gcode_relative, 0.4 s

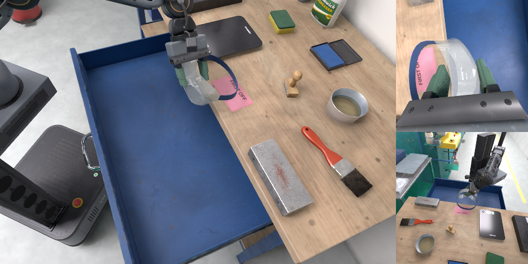R 243 -599 246, -44 -45 -77, -72 69 1, 51. Camera -217 -770 793, 49 15 -86, 38 -93 5

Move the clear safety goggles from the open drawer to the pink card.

G91 G1 X38.6 Y-34.6 Z-21.1 A-0.3 B0.0 C0.8 S48.2
